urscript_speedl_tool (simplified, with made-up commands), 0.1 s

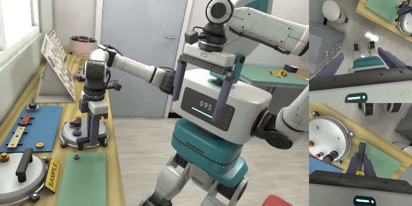R -146 480 655, 0 100 0, 55 0 -83, 20. L 160 257 578, 0 100 0, -74 0 67, 128. Base. Camera 1360, 7 42 91, 99 -16 0

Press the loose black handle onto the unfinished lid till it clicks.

right: speedl(in_tool([0.045, -0.072, -0.025, -0.02, -0.06, -0.75]), a=5)
right: rq_move(255)
left: speedl(in_tool([0.000, 0.000, 0.000, 0.00, 0.00, 0.00]), a=5)
left: rq_move(0)
set_base([0.000, 0.000, 0.00])
